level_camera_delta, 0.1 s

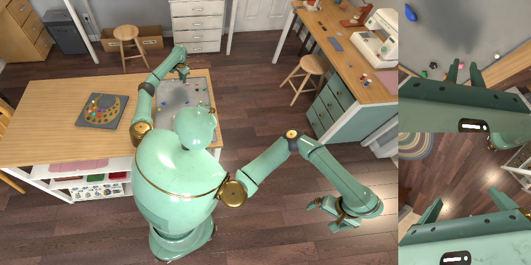R 475 816 157, 0 100 0, -83 0 56, 110. L -104 948 1024, 2 100 0, -63 1 77, 26. Base. Camera 1009, 0 84 54, 100 0 0

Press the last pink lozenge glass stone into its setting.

R500500500 L523514514502503500500 B500500500
